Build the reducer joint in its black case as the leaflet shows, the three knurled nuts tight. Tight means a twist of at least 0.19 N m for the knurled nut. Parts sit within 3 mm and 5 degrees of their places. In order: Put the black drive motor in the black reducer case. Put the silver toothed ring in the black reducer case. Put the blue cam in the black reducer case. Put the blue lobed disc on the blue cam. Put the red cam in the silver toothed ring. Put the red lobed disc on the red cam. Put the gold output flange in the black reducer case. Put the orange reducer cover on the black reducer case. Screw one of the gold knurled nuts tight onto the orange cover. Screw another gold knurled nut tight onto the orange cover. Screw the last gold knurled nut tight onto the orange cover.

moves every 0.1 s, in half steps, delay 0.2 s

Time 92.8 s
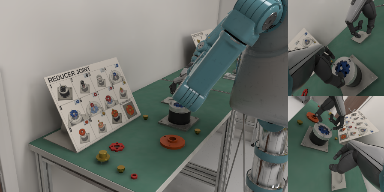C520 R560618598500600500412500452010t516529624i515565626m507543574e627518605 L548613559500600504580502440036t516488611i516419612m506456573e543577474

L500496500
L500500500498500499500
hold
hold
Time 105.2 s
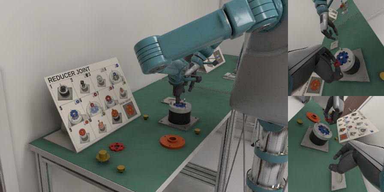C520 R560618598500600500412500452010t516529624i515565626m507543574e627518605 L544615553501600503494503400008t518470606i518438608m506456566e512545466

L507520515
L503524507
L500522503
L500514500
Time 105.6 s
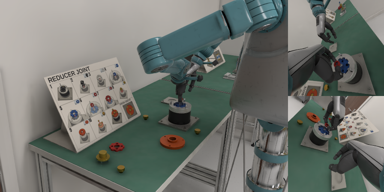C520 R560618598500600500412500452010t516529624i515565626m507543574e627518605 L546619558501600502492503400008t518470606i518438608m506456566e514548471

hold
hold
hold
hold
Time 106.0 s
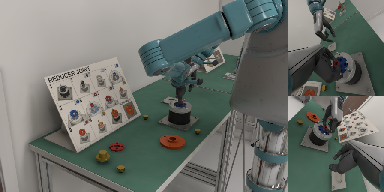C520 R560618598500600500412500452010t516529624i515565626m507543574e627518605 L547621558501600503492503400008t518470606i518438608m506456566e514549471

L500500500500502500500
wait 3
L500504500
L499508502
L500510500
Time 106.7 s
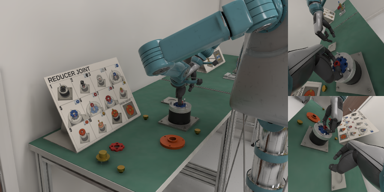C520 R560618598500600500412500452010t516529624i515565626m507543574e627518605 L547621558501600503491503400008t518470606i518438608m506456566e514549471

L500510500
hold
hold
hold
